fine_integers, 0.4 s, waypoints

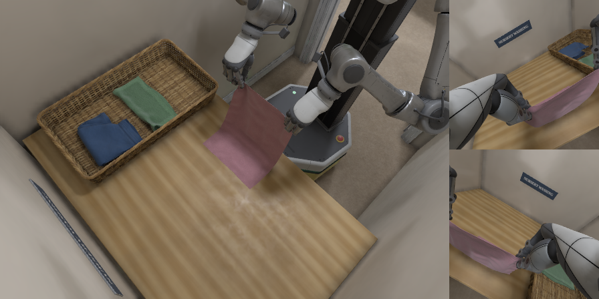R 594 16 253, -2 14 -99, 99 13 0, 0, tips 17 42 136, 27 54 136, 6 51 135, -11 51 132. L 567 220 253, 1 -14 -99, -99 -13 0, 0, tips 17 -40 136, 24 -54 136, 6 -52 136, -11 -51 131. Base. Camera 1070 496 1089, -31 -34 -89, -80 60 6
59421,1617,25328,-20027,-22785,-1373,0,1705,4236,13571,2670,5411,13572,633,5065,13538,-1128,5121,13167,56654,21964,25304,22831,-20106,1542,0,1670,-4028,13573,2441,-5375,13551,560,-5224,13602,-1145,-5105,13148,0,0,0

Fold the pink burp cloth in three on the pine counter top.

60849,1840,25347,-19997,-22786,-1350,34,2006,6441,12767,2214,4145,13083,585,4522,13248,-1129,5117,13168,58076,22193,25410,22827,-20107,1538,0,1961,-6272,12728,2224,-4204,13066,567,-4567,13215,-1146,-5181,13146,4,-3,-1
